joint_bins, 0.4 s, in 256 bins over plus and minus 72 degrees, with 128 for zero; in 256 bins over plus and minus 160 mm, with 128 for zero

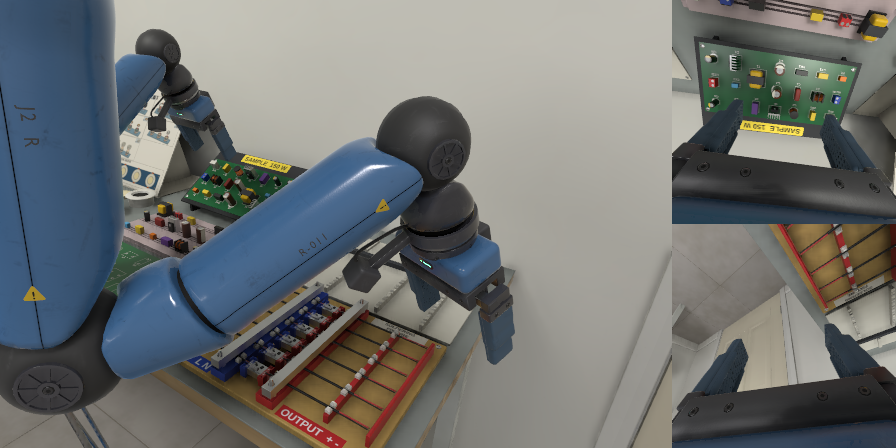R joints 38 -12 137 6 -101 -13, 354 -399 941, 38 -16 -91, 39 92 0, 94. L joints 3 9 121 0 -100 -3, 551 239 985, 50 3 -87, -1 100 3, 94. Torso joints 692. Base. Camera -60 -505 1223, 76 51 -40, 58 -82 5

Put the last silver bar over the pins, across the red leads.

done
